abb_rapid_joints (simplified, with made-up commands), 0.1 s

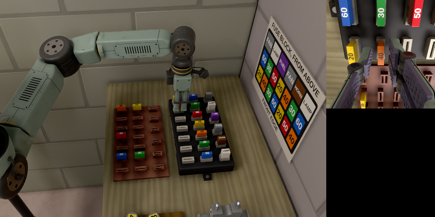R joints -74 104 84 83 77 98 -11, 712 293 82, 0 0 -100, 1 -100 0, 24. Torso joints 585. Base. Camera 587 -424 823, 7 68 -73, 100 -9 1
MoveAbsJ [-74.0,103.9,84.0,83.1,76.8,97.6,-11.2], v10, fine, tool0;
g_MoveTo 24.0;
Set_torso [585.1];
Set_base [0.0,0.0,0.0];

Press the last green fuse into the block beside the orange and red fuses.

MoveAbsJ [-74.3,106.1,82.0,83.1,74.7,99.6,-11.7], v150, fine, tool0;
